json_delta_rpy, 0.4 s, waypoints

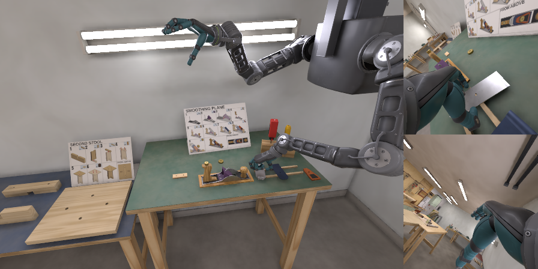R 720 127 651, 75 35 -57, 52 24 82, 96, tips 15 -12 123, 21 106 124, 4 106 125, -13 107 122. L 348 37 15, -1 0 -100, -96 29 0, 34, tips 15 -13 109, 15 -80 110, 6 -44 74, -10 -40 66. Base. Camera 721 790 680, -7 -88 -47, -99 11 -5

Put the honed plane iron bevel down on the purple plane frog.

{"right": {"position": {"x": 0.1, "y": 0.0, "z": 0.1}, "thumb": {"thumb_x": -0.1, "thumb_y": 0.1, "thumb_z": 0.0}, "index": {"index_x": 0.0, "index_y": -0.1, "index_z": 0.0}, "middle": {"middle_x": 0.0, "middle_y": -0.1, "middle_z": 0.0}, "ring": {"ring_x": 0.0, "ring_y": -0.1, "ring_z": 0.0}}, "left": {"position": {"x": 1.1, "y": 1.7, "z": -10.0}, "rotation": {"roll": 0.0, "pitch": -0.4, "yaw": -0.2}, "thumb": {"thumb_x": -0.1, "thumb_y": 0.2, "thumb_z": 0.0}, "index": {"index_x": -0.3, "index_y": 0.0, "index_z": -0.1}, "middle": {"middle_x": 0.0, "middle_y": 0.0, "middle_z": 0.1}, "ring": {"ring_x": 0.0, "ring_y": 0.0, "ring_z": 0.1}}, "base": {"forward": 0.1, "left": 0.0, "turn_left": 0.0}}
